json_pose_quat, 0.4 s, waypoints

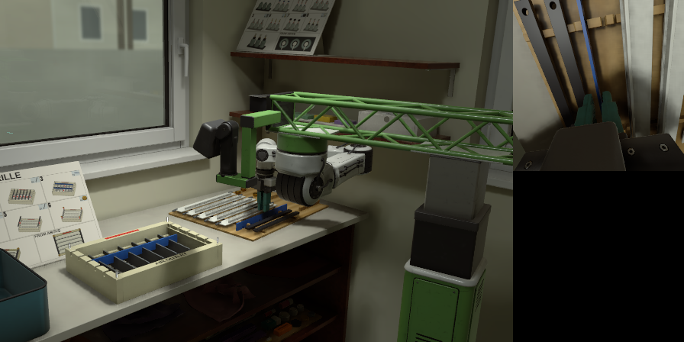R 649 -335 61, 0 0 -100, 100 -9 0, 14. Base. Camera -322 1280 678, 51 -82 -25, -84 -54 3
{"arm": {"position": [0.649, -0.335, 0.061], "rotation": [0.000, -0.737, -0.676, -0.002], "gripper": 0.014}, "base": [0.000, 0.000, 0.000]}

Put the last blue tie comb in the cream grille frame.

{"arm": {"position": [0.650, -0.335, 0.033], "rotation": [-0.002, -0.737, -0.676, 0.002]}}
